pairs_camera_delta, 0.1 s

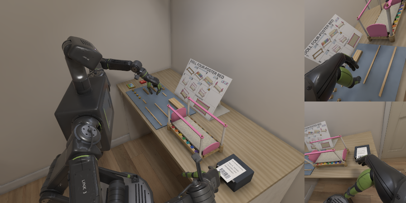R 178 275 737, -28 17 95, 95 -7 29, 96, tips 15 -12 123, 21 106 124, 4 106 125, -13 107 122, -28 104 102. L 15 -62 1318, 10 82 57, -99 1 16, 24, tips 15 -27 125, 24 -66 125, 7 -66 126, -10 -40 66, -21 -39 59. Base. Camera 839, -7 -82 -57

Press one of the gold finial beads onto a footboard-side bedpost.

R: position x=+0 y=+0 z=+0 rotation rx=+0.0 ry=+0.0 rz=+0.1 | L: position x=-32 y=-3 z=+44 rotation rx=+0.2 ry=+3.3 rz=+2.2 grip=+1 thumb thumb_x=+0 thumb_y=+0 thumb_z=+0 index index_x=+0 index_y=+0 index_z=+0 middle middle_x=+0 middle_y=+0 middle_z=+0 ring ring_x=+0 ring_y=+0 ring_z=+0 little little_x=+0 little_y=+0 little_z=+0 | base forward=+0 left=+0 turn_left=+0.0
